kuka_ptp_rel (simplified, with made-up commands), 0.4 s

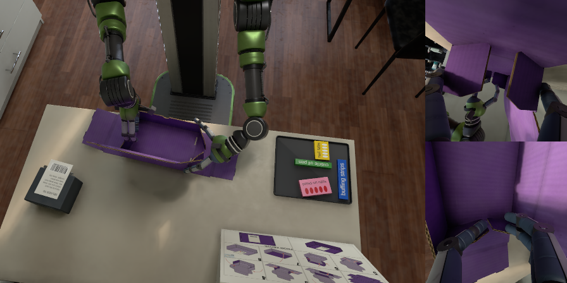R joints -17 1 90 5 -108 17, 471 -103 61, 38 1 -93, 93 3 38, 30, tips 0 -24 146, 12 23 147, -12 23 147. L joints 11 6 62 71 -58 157, 492 96 48, -13 -87 -47, 99 -7 -15, 126, tips 0 81 141, 12 -88 140, -12 -94 135. Torso joints 757. Base. Camera 879 193 1034, -39 -3 -92, -12 99 2

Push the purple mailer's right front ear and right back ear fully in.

R: PTP_REL {A1 0.19, A2 -0.16, A3 0.19, A4 -0.07, A5 -0.03, A6 -0.20}
R: GRIP(29.7)
R: SET_middle({middle_x 0.0, middle_y -0.3, middle_z -1.0})
L: PTP_REL {A1 0.02, A2 -0.05, A3 0.07, A4 0.01, A5 -0.03, A6 -0.02}
L: SET_index({index_x 0.0, index_y -10.2, index_z -3.6})
L: SET_middle({middle_x 0.0, middle_y 0.9, middle_z 0.8})
